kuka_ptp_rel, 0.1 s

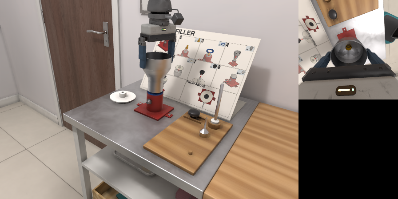R joints -24 44 71 0 65 -90, 659 265 1038, -1 -1 -100, -91 -41 1, 110. Torso joints 555. Camera 455 -395 1241, 24 86 -45, 97 -25 3

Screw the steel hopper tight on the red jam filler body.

PTP_REL {A1 -0.03, A2 -0.25, A3 0.45, A4 -0.28, A5 -0.48, A6 -11.44}
